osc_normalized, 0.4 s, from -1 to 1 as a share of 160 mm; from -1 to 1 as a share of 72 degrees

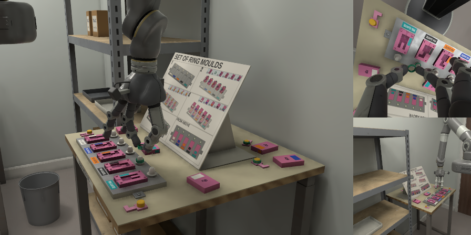R 373 -109 89, -4 6 -100, -36 93 7, 17, tips 0 -22 175, 30 100 173, 0 18 177, -30 100 173. Base. Camera 95 -827 376, 45 85 -28, 89 -46 0

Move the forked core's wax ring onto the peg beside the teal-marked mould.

[0.029, -0.256, -0.149, -0.001, -0.008, -0.017, 0.96, 0.000, 0.000, 0.000, 0.000, 0.000, 0.000, 0.000, 0.000, 0.000, 0.000, 0.000, 0.000, 0.000, 0.000, 0.000]
